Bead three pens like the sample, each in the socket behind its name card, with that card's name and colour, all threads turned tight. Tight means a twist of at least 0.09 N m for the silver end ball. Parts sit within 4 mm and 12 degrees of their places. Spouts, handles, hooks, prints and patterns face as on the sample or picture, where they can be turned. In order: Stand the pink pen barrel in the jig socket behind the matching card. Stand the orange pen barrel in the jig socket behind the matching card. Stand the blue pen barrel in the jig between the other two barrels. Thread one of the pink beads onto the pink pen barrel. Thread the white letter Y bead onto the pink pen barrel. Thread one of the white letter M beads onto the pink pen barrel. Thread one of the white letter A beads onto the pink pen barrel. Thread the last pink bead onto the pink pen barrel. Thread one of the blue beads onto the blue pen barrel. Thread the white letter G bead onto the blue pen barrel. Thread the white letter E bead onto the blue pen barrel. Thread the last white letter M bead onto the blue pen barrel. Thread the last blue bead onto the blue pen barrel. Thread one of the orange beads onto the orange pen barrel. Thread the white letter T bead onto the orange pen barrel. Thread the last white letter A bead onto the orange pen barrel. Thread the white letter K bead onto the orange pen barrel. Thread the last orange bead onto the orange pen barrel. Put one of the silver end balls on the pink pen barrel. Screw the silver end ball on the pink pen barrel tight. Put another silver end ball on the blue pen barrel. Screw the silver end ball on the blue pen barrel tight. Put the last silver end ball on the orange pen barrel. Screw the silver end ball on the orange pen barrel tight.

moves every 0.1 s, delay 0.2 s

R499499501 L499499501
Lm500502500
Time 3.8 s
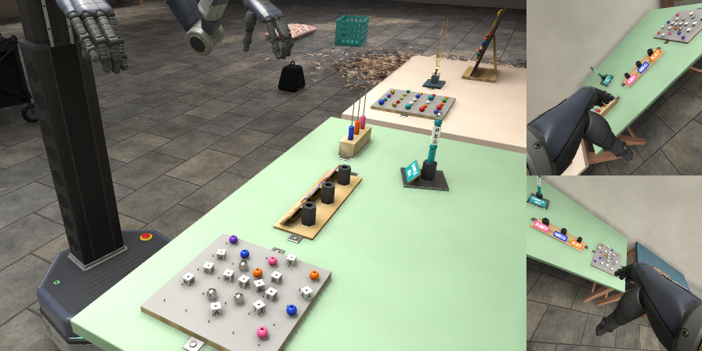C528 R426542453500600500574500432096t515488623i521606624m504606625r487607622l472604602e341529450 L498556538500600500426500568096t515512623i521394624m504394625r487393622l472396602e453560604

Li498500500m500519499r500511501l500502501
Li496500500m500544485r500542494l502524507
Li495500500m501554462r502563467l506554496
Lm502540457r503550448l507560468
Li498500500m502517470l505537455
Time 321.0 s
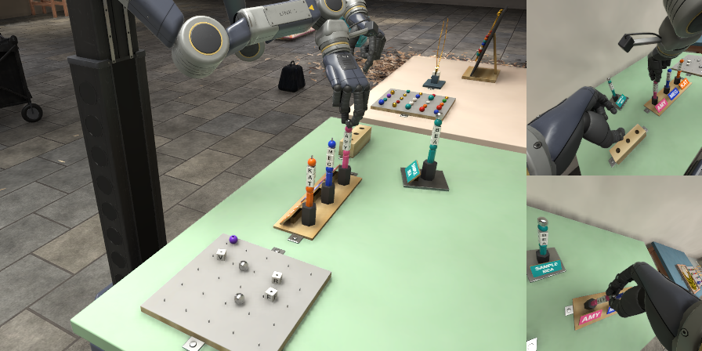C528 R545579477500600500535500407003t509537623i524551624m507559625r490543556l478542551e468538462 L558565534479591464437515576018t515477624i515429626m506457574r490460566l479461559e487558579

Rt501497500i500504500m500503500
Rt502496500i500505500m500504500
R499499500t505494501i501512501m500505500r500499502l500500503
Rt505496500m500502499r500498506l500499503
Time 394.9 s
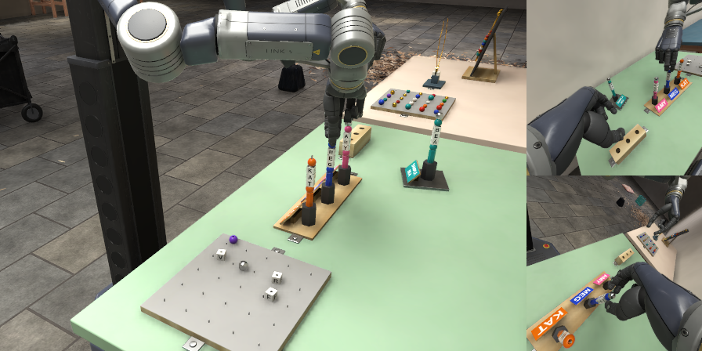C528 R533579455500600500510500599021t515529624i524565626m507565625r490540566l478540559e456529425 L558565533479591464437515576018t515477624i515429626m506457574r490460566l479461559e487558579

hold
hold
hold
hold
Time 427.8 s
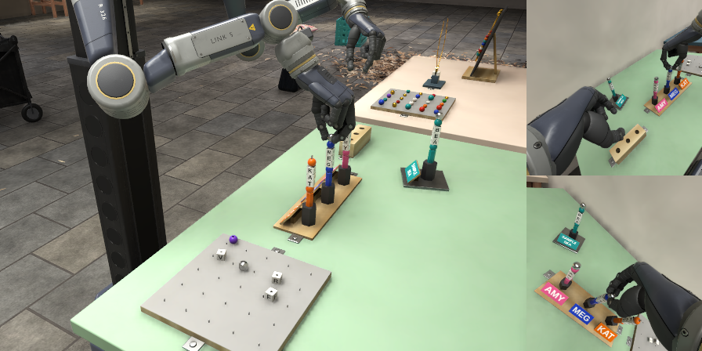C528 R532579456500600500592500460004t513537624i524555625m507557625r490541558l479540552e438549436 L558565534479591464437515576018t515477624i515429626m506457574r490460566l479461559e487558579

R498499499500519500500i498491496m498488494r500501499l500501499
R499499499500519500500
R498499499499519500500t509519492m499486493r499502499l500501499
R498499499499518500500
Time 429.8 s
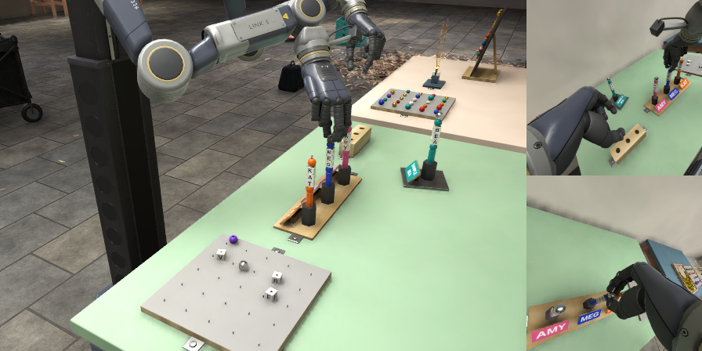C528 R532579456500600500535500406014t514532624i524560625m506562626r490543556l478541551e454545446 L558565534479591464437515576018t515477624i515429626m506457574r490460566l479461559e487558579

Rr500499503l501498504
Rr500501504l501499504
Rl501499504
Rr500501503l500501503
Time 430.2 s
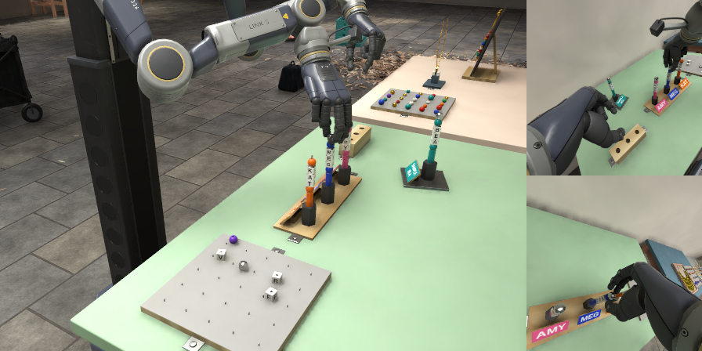C528 R532579456500600500535500406020t515529624i524564625m506564626r490541561l478539556e454545446 L558565534479591464437515576018t515477624i515429626m506457574r490460566l479461559e487558579

Rr500500502l500500502
hold
Rr500499501
R499500500500494500500r500499501
R499500500501483500500
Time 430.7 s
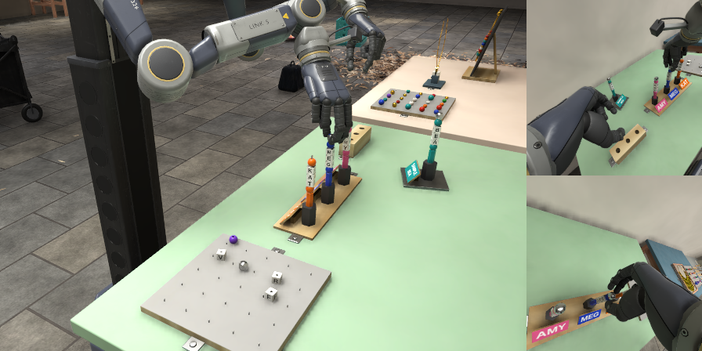C528 R532579456500600500535500406021t515529624i524564625m506564626r490541565l478539560e454545446 L558565534479591464437515576018t515477624i515429626m506457574r490460566l479461559e487558579

R498500499501472500500
R498499498500462500500e473507481
R499499499500461500500
R499499499500467500500
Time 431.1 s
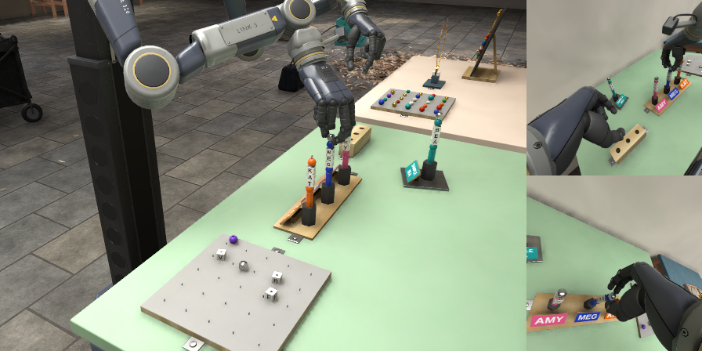C528 R532579456500600500562500422021t515529624i524564625m506564626r490540566l478539560e449547443 L558565534479591464437515576018t515477624i515429626m506457574r490460566l479461559e487558579

R499499500500478499500
R499499500500490499500
hold
hold
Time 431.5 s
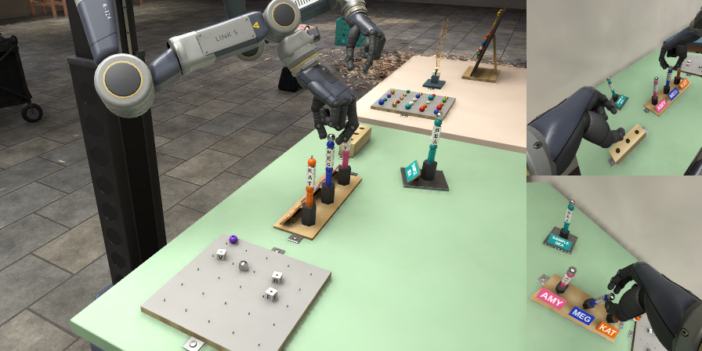C528 R532579455500600500589500454021t515529624i524564625m506564626r490540566l479539560e440549437 L558564533479591464437515576018t515477624i515429626m506457574r490460566l479461559e487558579

hold
R498500500t500503501i499497501m500495500
R497500500t500504501i499496501
R497500500500501500500t500504500i500495500m500494500
R498500500500502500500t500506500i500493500m500494500
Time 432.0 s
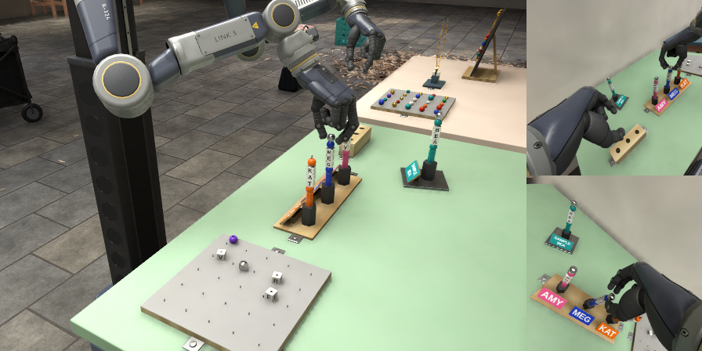C528 R532579456500600500589500454019t515529624i524564625m506563626r490540566l479539560e439550437 L558565534479591464437515576018t515477624i515429626m506457574r490460566l479461559e487558579

Rt500506500i500494500m500494500
R499499500500501500500t500500499i500494500m500499500
R498500499500501500500t500506498i499496499m500497498
R498500499500502500500t501516495i498493497m499493496r500500498l500501498
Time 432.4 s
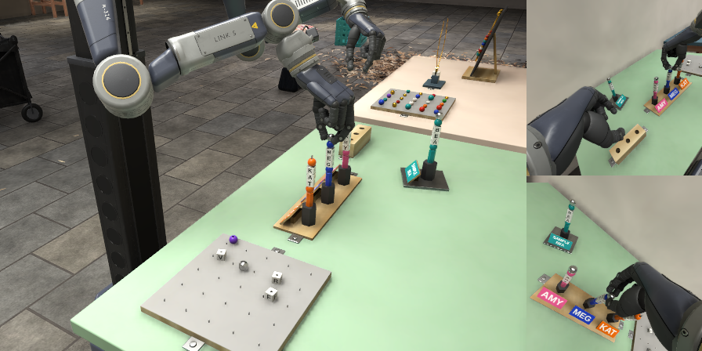C528 R532579456500600500588500452009t515533625i524557626m506557627r490540566l479539560e439550437 L558565534479591464437515576018t515477624i515429626m506457574r490460566l479461559e487558579

Rt502523492i498491496m499490495r500500497l501500497
R499499500500501500500t502518494i498492496m499492496r500500497l501501497
R499499500500501500500r500500497l501501497
R499499500500503500500m500492496r500500497
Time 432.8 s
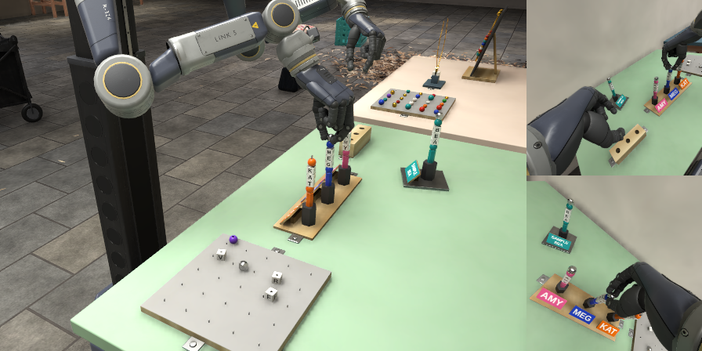C528 R532579456500600500587500451005t515536624i524556626m506556625r490540563l479539557e439550437 L558565534479591464437515576018t515477624i515429626m506457574r490460566l479461559e487558579

R499499500500509500500i498491497r500500497l500500498
R499499500500515500500r500500497l500500498e511496503
R499500500500518500500
R499500500500518500500r500501497l500501498
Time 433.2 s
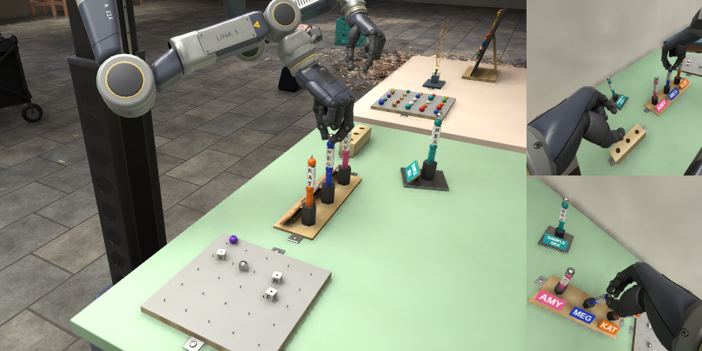C528 R532579455500600500584500445005t515536624i524556625m506556625r490540560l479540555e440550438 L558565533479591464437515576018t515477624i515429626m506457574r490460566l479461559e487558579

R499499501500518500500
R499499500500519500500
R499499500500519500500t504516495i498493497r499501499l500501499
R499499500500518500500
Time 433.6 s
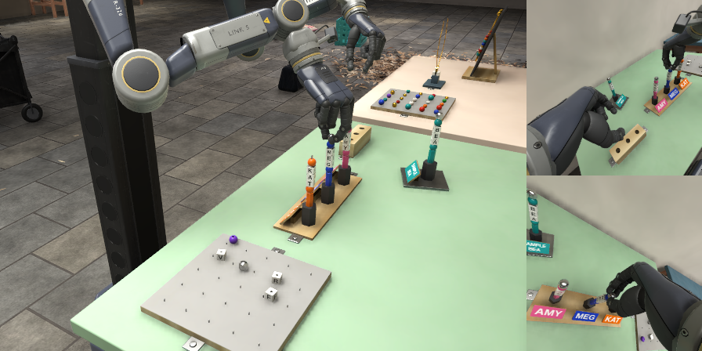C528 R532579456500600500566500425005t513536624i524555625m506556625r490541557l478541552e446548441 L558565534479591464437515576018t515477624i515429626m506457574r490460566l479461559e487558579

R499499500500518500500t506516495m500491496r500501499
R498499500500519500500
R498499500500519500500t508518494i499493498m499489495r500501499
R498499500500518500500t509520492i498492497m498487494
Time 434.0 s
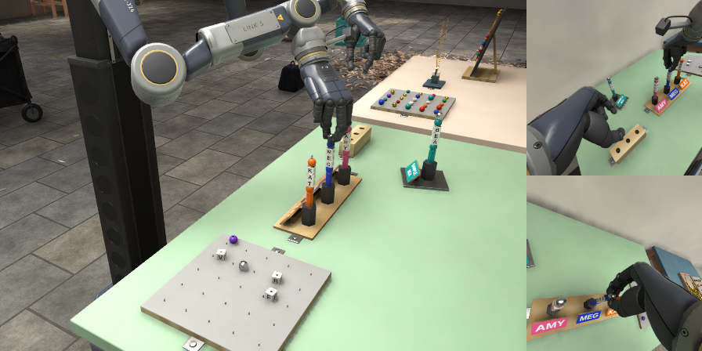C528 R532579456500600500542500409004t511536624i523554625m506557626r490542556l478542551e452546445 L558565534479591464436515576018t515477624i515429626m506457574r490460566l479461559e487558579

R498499499500518500500t510522491i498491496m498485493e516491507
R498499499500519500500
R498499499500519500500t512521492
R498499500500518500500t507520492m500488494
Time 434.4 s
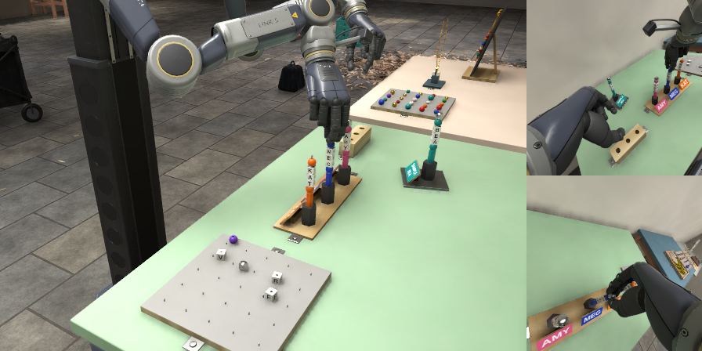C528 R533579456500600500513500401003t510537623i524553625m505557626r490543556l478542551e460543450 L559565534479591464436515576018t515477624i515429626m506457574r490460566l479461559e487558579

R498499499500511500500
R498499499
Rt511519493
hold
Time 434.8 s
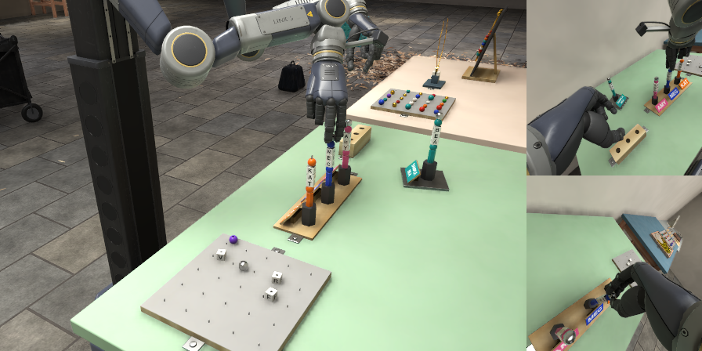C528 R533579456500600500492500400000t507539623i524552624m505557626r490543556l478542551e463541453 L559565534479591464436515576018t515477624i515429626m506457574r490460566l479461559e487558579

Rt509514495i498495498m500490495
Rt503505499i499498500m500497499
Rt500499500i500501500m500501500
Rt500498500i500502500m500502500
Rt501497500i500504500m500502500
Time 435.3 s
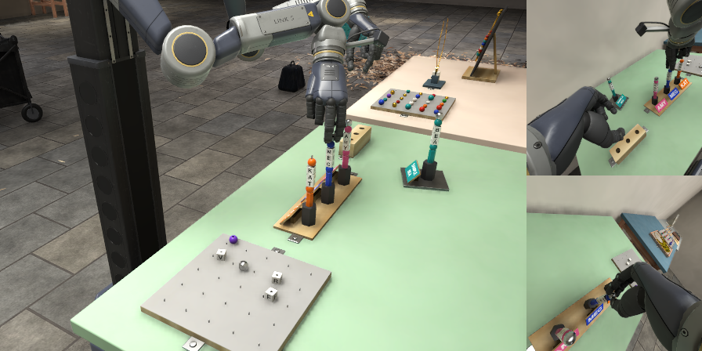C528 R533579456500600500492500400001t507538623i524552624m505558626r490543556l478542551e463541453 L558565534479591464437515576018t515477624i515429626m506457574r490460566l479461559e487558579

Rt501496500i500505500m500503500
Rt505493501i501511501m501505499r500498504l501498503
Rt506495501i501513501m501505499r500499503l500499502
R498499499500500500500t506497501i500509501m501503499r500498506l500498505
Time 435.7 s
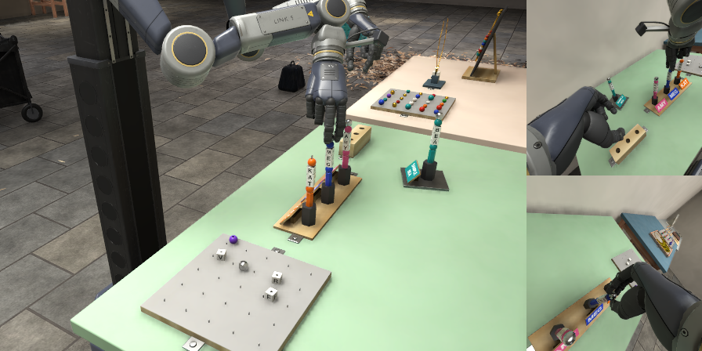C528 R532579456500600500492500400008t506535623i524554624m505561626r490543556l478542551e463541453 L558565534479591464437515576018t515477624i515429626m506457574r490460566l479461559e487558579

Rt504499501i499502501m501500500
hold
Rt502499500r500500502l501500502
Rr500500502
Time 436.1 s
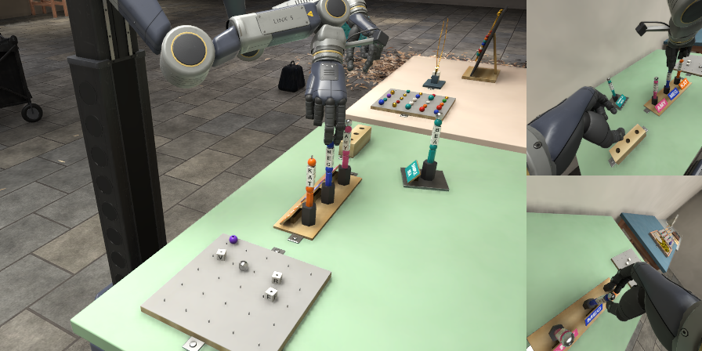C528 R532579456500600500492500400021t513530624i524566626m506565625r490540562l478539557e463541453 L558565534479591464437515576018t515477624i515429626m506457574r490460566l479461559e487558579

Rr500500502l501500502
Rr500500502
R499499500500498500500r500500502
R499499500500489500500l500500501
R499500499500478500500
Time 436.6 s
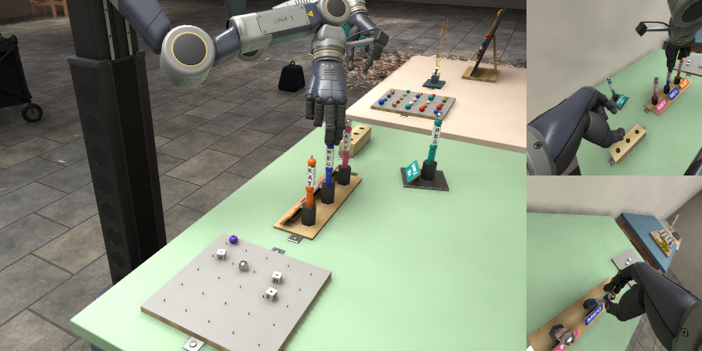C528 R532579456500600500492500400021t515529624i524565626m506565625r490540565l479539559e463541453 L558565534479591464437515576018t515477624i515429626m506457574r490460566l479461559e487558579

R498500499501467500500
R498499499501459500500e470513476
R498499500500456499500
R498500500500456499500
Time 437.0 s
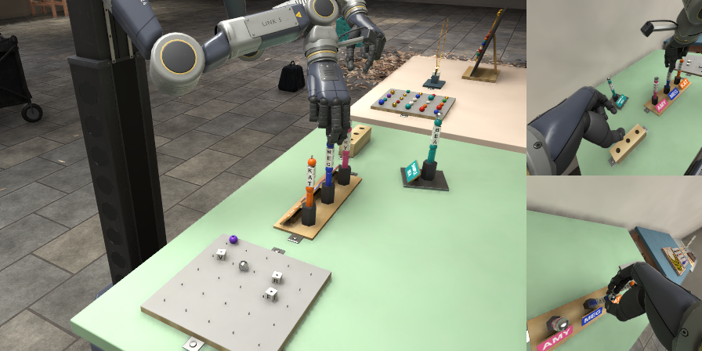C528 R533579456499600500522501403021t515529624i524565626m506565625r490540566l479539560e457544448 L559565534479591464437515576018t515477624i515429626m506457574r490460566l479461559e487558579

R498500500500456500500e468507481
R499499500500457500500
R499499499500463499500
R499499499500472499500
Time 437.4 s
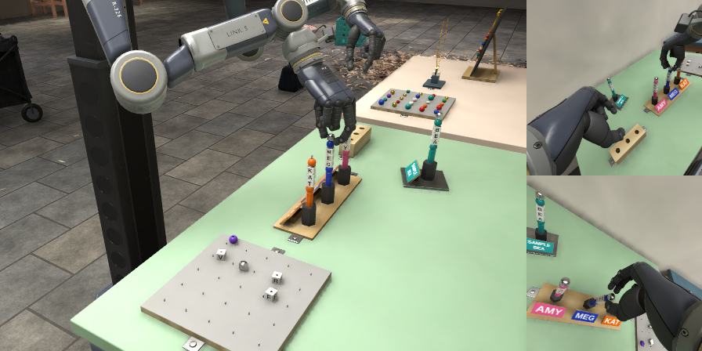C528 R532579456499600500578501437021t515529624i524565626m506565625r490540566l479539560e443549439 L558564534479591464437515576018t515477624i515429626m506457574r490460566l479461559e487558579

R498500499500484500500
hold
R499499500
hold
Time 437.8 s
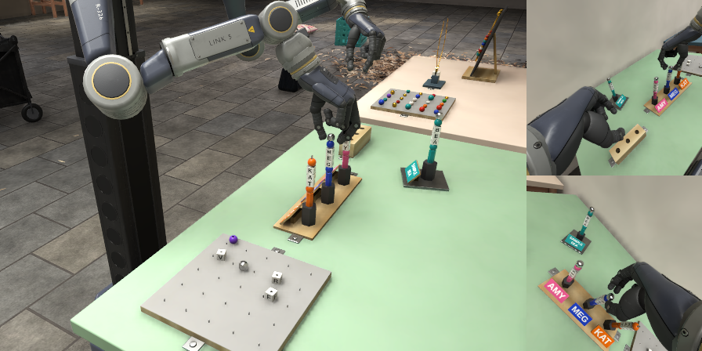C528 R532579455500600500597500475021t515529624i524565626m506565625r490540566l479539560e436549434 L558565533479591464437515576018t515477624i515429626m506457574r490460566l479461559e487558579

hold
hold
R498500500t500504501i500494500m500495500
R497500501500501500500
Rt500505500i500493500m500494500
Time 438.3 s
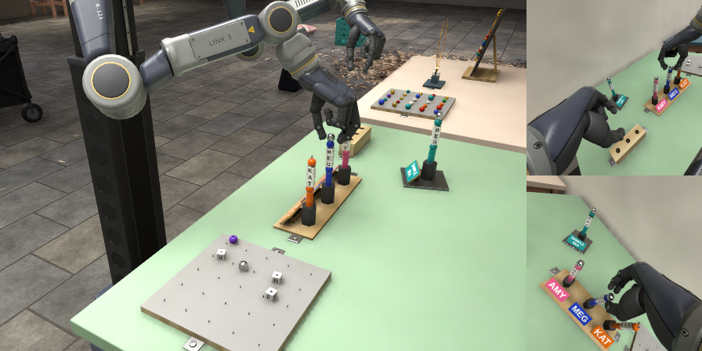C528 R532579456500600500597500475021t515529624i524565626m506565625r490540566l479539560e436549434 L558565534479591464437515576018t515477624i515429626m506457574r490460566l479461559e487558579

R498499500500502500500t500506500i500493500m500494500e501498497
Rt500506500i500493500m500494500
R499499500500501500500t500501499i500497499m500497499
R499500500500501500500t501510496i499495497m499496497r500500499l500500499
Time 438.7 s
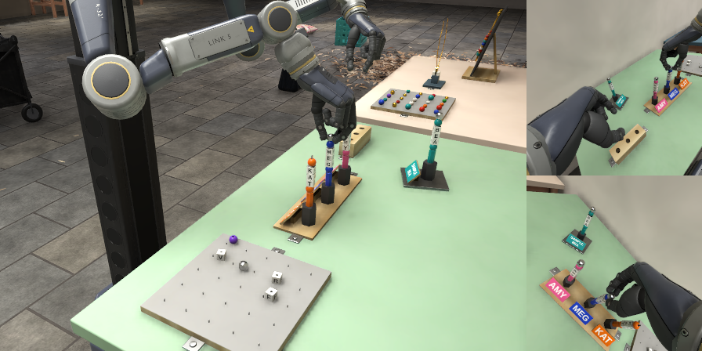C528 R532579456500600500596500473008t515534625i524557626m507558626r490540566l479539560e436549434 L558565534479591464437515576018t515477624i515429626m506457574r490460566l479461559e487558579

R499500500500502500500t502519493i498492496m499493496r500500497l500500497
Rt503525490i497489495m499490495l501500497
R498499500500501500500t503523491r500500497
R498499500500501500500i497488496r500500497l501501498
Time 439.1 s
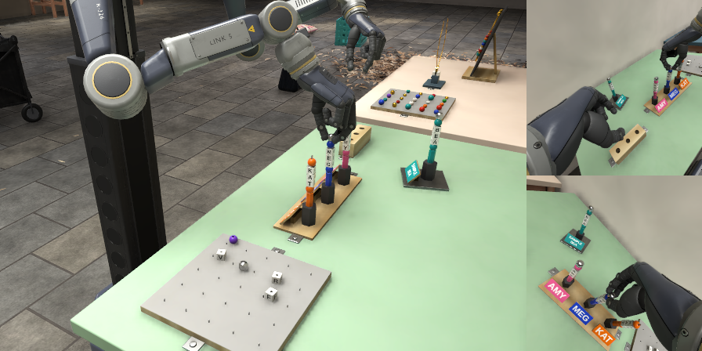C528 R532579456499600500596501471004t515536624i524555625m506556625r490540564l479539557e436549434 L558565534479591464437515576018t515477624i515429626m506457574r490460566l479461559e487558579

R499499500500503499500t503521492m500489495l501500498
R499499500500509499500r500500497l500500498
R499499500500515500500i497488495l500500498
R499499500500518500500r500501497l500500498
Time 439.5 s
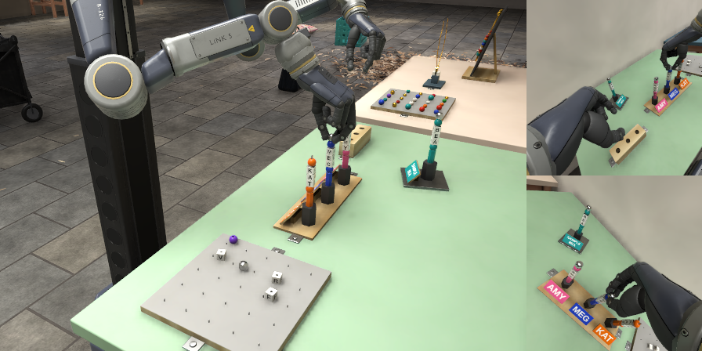C528 R532579456500600500594500467004t515536624i524555626m506557625r490540561l479540555e436549435 L558565534479591464437515576018t515477624i515429626m506457574r490460566l479461559e487558579

R498499501500519500500
R498499501500519500500m499488494r500501498l500501498
R498499500500518500500
R498499500500518501500t507522492i497490496m498487493r499501499
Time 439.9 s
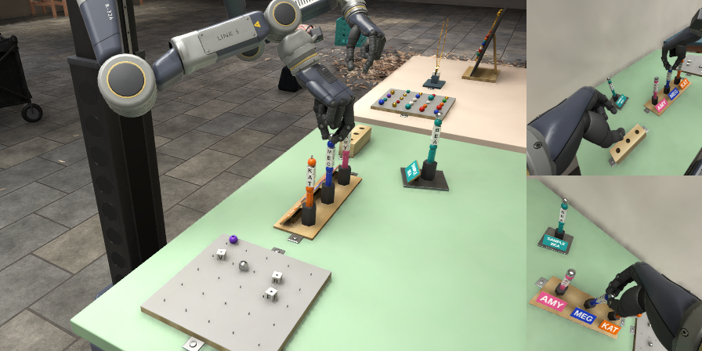C528 R532579456500600500582500443004t512536624i524554625m507558626r490541558l479540553e440550438 L559565534479591464436515576018t515477624i515429626m506457574r490460566l479461559e487558579

R499499500500519501500
R499499500500519500500t508521492i497491496m498485493r500501499l500501499e517494505
R498499499500519500500t508517493i498493497m500487494r500501499
R498499499500518500500t509519492i498492496m500486493
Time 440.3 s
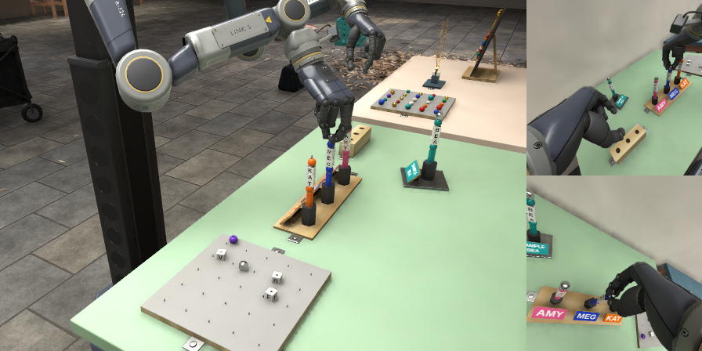C528 R532579456500600501564501423003t512537624i524552625m505558626r490542557l478541552e446549442 L558565534479591464437515576018t515477624i515429626m506457574r490460566l479461559e487558579

R498499499500518500500t509520492r500501499
R498499499500519500500
R498499499500519500500t510520492m500485492
R498499500500519500500
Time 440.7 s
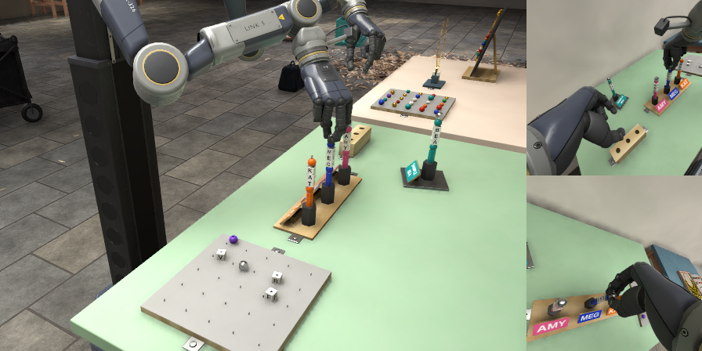C528 R532579456500600501537500407001t511538623i524550624m505558626r490543556l478542551e454546446 L559565534479591464436515576018t515477624i515429626m506457574r490460566l479461559e487558579

R498499499500518501500t512520492i498495498m500484492
R498499499500511501500
R497499500500504500500t514520492m498483491
R497499500
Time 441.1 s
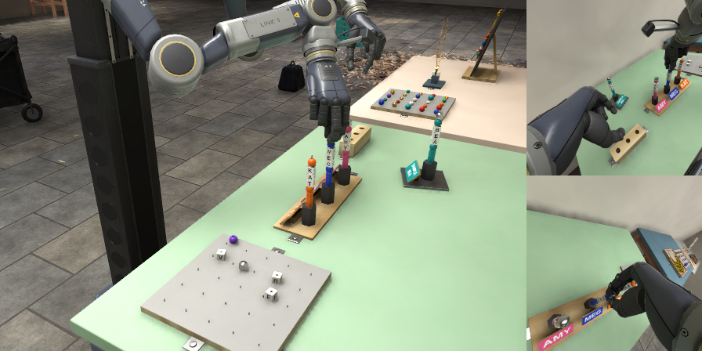C528 R533579456500600500515500401002t509538623i524550624m507559626r490543555l478542551e458544449 L559565534479591464436515576018t515477624i515429626m506457574r490460566l479461559e487558579

hold
Rt512515495i498495498m501488495
Rt504505499i499498499m501498499
Rt499499500i500500499m501503501
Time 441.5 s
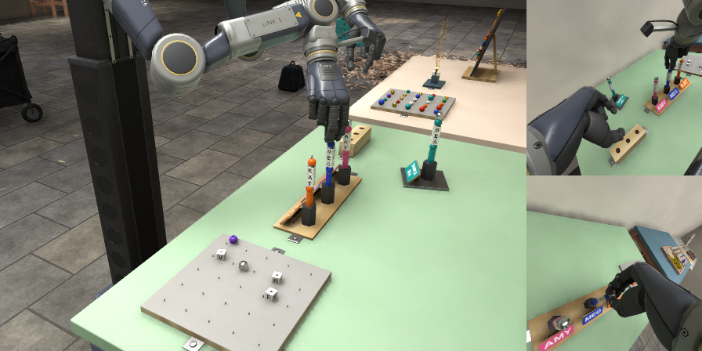C528 R532579456500600500514500401000t510539623i525552624m504556625r490543555l478542551e459544450 L558565534479591464437515576018t515477624i515429626m506457574r490460566l479461559e487558579

Rt500497500i500501500m500503500
Rt501496500i500503500m500503500
Rt501495500i500505500m500503499
Rt503494501i501512501m501506500r500499504l500499504
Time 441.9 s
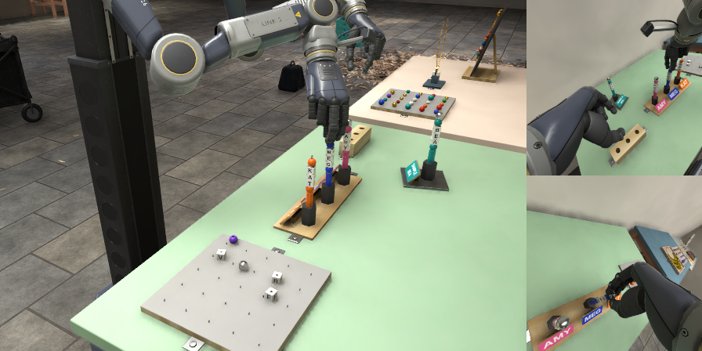C528 R532579456500600500514500401005t509537623i525552624m505561626r490543555l478542551e459544450 L558565534479591464437515576018t515477624i515429626m506457574r490460566l479461559e487558579

Rt504495501i500514501m501506499l500499503
Rt504497501i499510501m501502500r500498507l501498506
Ri498502501m501498500r500499503l500499503
Rt502499500r500500502l500500503
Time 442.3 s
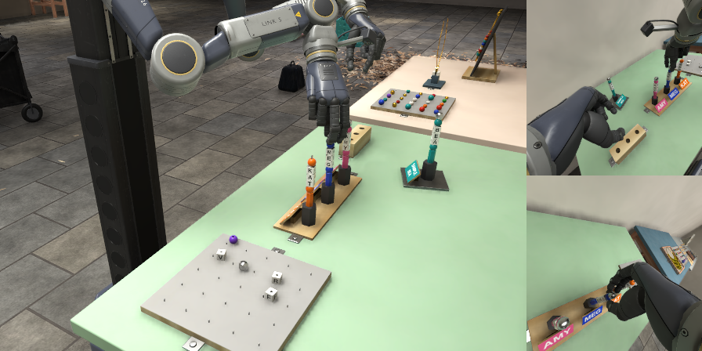C528 R532579456500600500514500401021t513530624i525565625m505568625r490542559l478541554e459544450 L558565534479591464437515576018t515477624i515429626m506457574r490460566l479461559e487558579

Ri500498500r500500502l500500502
hold
Rr500500502
Rr500500502l501500501
R499499500500498500500t500499500i500501500m500501500
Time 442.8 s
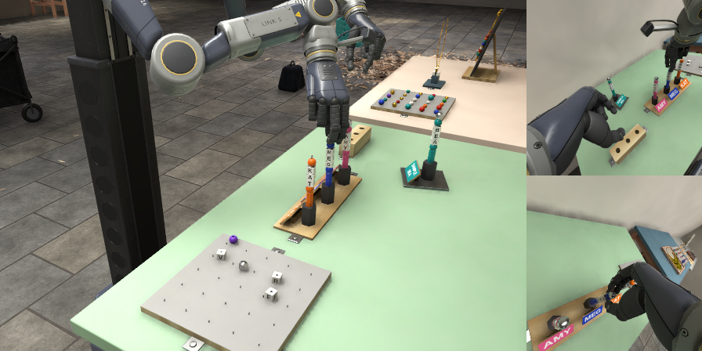C528 R532579456500600500514500401021t515529624i524565625m506565625r490541564l478539558e459544450 L558565534479591464437515576018t515477624i515429626m506457574r490460566l479461559e487558579

R499499499500488500500
R499499499500476500500e483506484
R498499499500464500500
R498498499500457500500
R498498500500458499500
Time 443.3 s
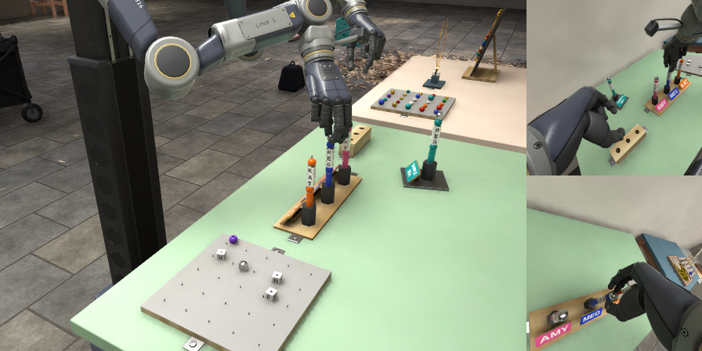C528 R533579456499600500538500408022t515528624i524565625m506566625r490541565l479540559e452546444 L559565534479591464437515576018t515477624i515429626m506457574r490460566l479461559e487558579

R498497500500464499500e474505483
R498491500500478500500
R498483498500490500500
R495474494500492500500
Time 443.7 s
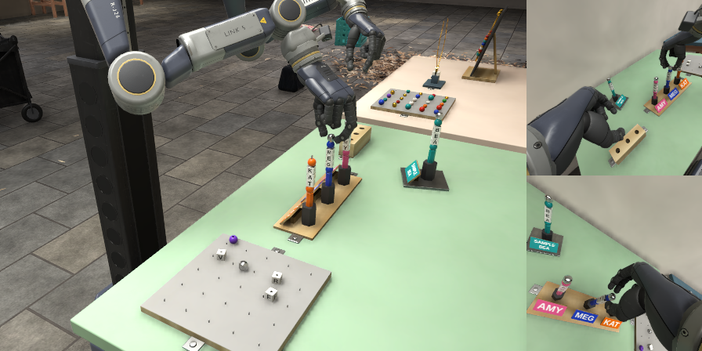C528 R532578456500600500580500440022t515528624i524565625m506566625r490541565l479540559e443549439 L558564533479591464437515576018t515477624i515429626m506457574r490460566l479461559e487558579

R489468486501488500500
R479475474501484500500
R471488464500483500500e464504485
R468501459500482500500e457506490
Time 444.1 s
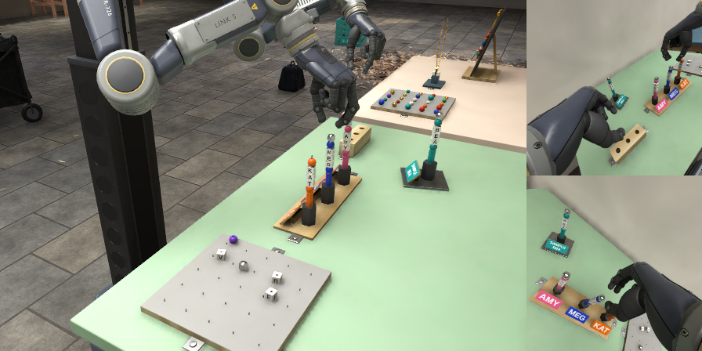C528 R530568453500600500589500454022t515528624i524565625m506566625r490541565l479540559e441547434 L559565534479591464436515576018t515477624i515429626m506457574r490460566l479461559e487558580

R468509458500481500500
R469515459500481500500
R470518461500482500500
R471521461500482500500
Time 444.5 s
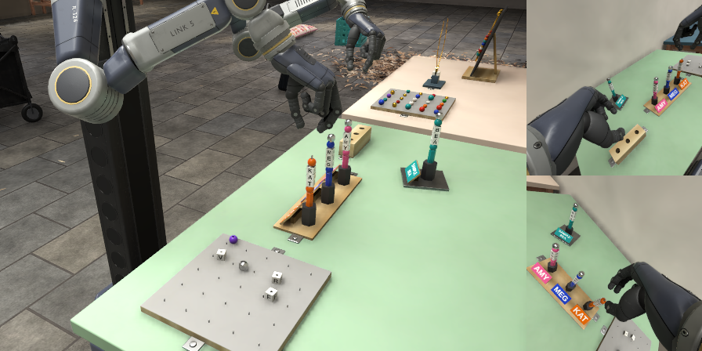C528 R518567436500600500598500480022t515528624i524566625m506566625r490541565l479540559e423550430 L558564533479591464437515576018t515477624i515429626m506457574r490460566l479461559e487558579

R471523462499481500500
R471526463499481500500e480495495
R472528464500481501500
R474530466500481501500
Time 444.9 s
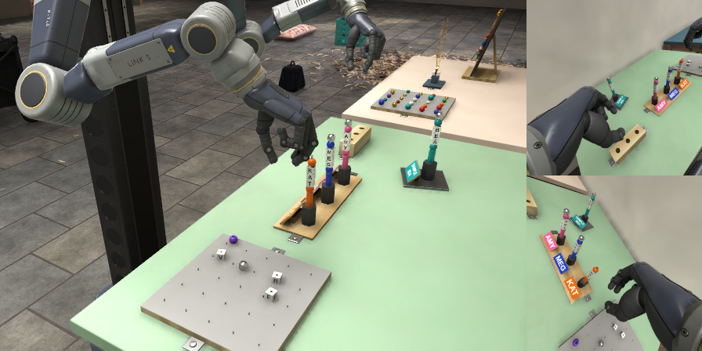C528 R504577418500600500599500511022t515528624i524566625m506566625r490541565l479540559e407551431 L558565533479591464437515576018t515477624i515429626m506457574r490460566l479461559e487558579

R476533469500481500500
R479537473499481500500
R482539477499482500500
R488534486500486499500
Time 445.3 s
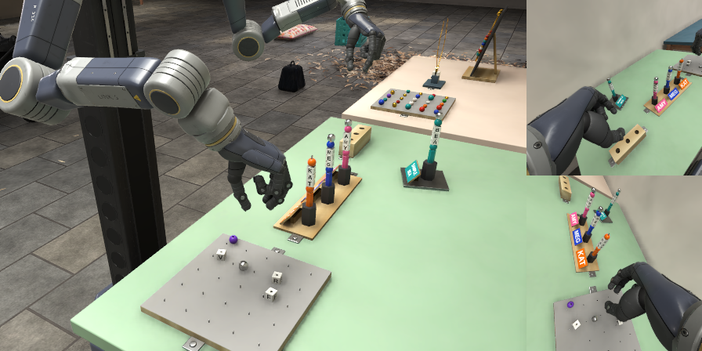C528 R495589405500600501594500534022t515528624i524566625m506566625r490541565l479540559e405549428 L558564533479591464437515576018t515477624i515429626m506457574r490460566l479461559e487558579

R494525494500490499500
R498515499499495500500
R499507501
hold
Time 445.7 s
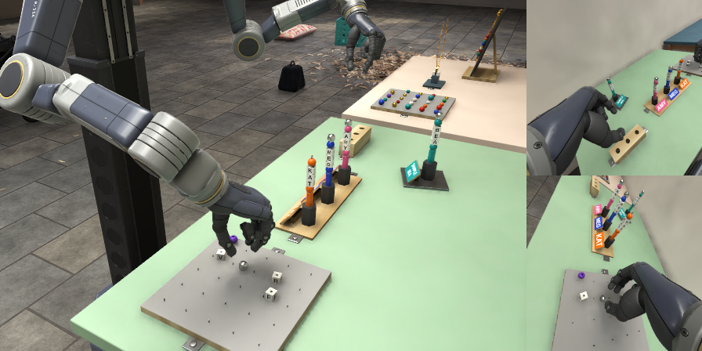C528 R490604397500600501584499554022t515528624i524566625m506566625r490541565l479540559e408547425 L558564533479591464437515576018t515477624i515429626m506457574r490460566l479461559e487558579

R499501501
hold
hold
hold
